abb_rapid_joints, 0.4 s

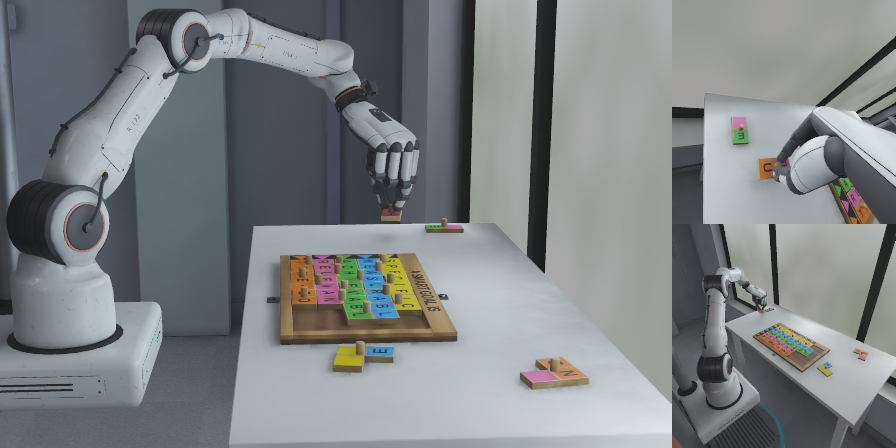R joints -49 37 66 -67 96 71, 605 421 73, 0 0 -100, 73 -68 0, 0, tips 21 52 177, 23 80 178, 9 62 96, -13 57 86, -30 57 77. Torso joints 304. Base. Camera 384 -1474 448, 6 97 -22, 100 -6 0
MoveAbsJ [-48.9,37.5,65.8,-66.9,96.2,70.6], vmax, fine, tool0;
g_MoveTo 0.0;
Set_thumb [21.3,52.1,176.5];
Set_index [22.7,80.1,178.3];
Set_middle [9.3,61.9,96.3];
Set_ring [-13.5,56.8,86.0];
Set_little [-29.7,56.6,77.1];
Set_torso [304.1];
Set_base [0.0,0.0,0.0];

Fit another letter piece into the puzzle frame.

MoveAbsJ [-44.7,19.1,91.5,-61.0,74.5,69.0], vmax, fine, tool0;
Set_thumb [21.6,57.5,175.2];
Set_index [23.6,74.3,176.3];
Set_middle [9.3,63.1,92.0];
Set_ring [-14.6,58.3,81.8];
Set_little [-29.5,57.4,74.8];
Set_base [-0.1,0.1,0.0];
